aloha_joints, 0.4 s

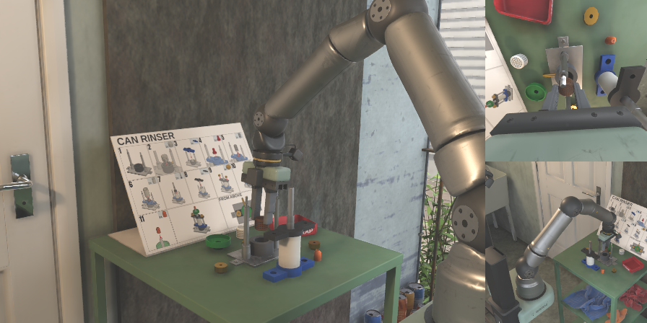R joints 26 36 21 97 -8 50 -93, 571 -76 92, 0 10 -99, -100 0 0, 29. Torso joints 533. Camera -201 701 450, 72 -67 -20, -68 -73 1
[0.457, 0.630, 0.372, 1.700, -0.148, 0.865, -1.622, 0.27, 0.533]

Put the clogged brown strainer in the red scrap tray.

[0.450, 0.704, 0.367, 1.476, -0.154, 1.019, -1.649, 0.18, 0.533]
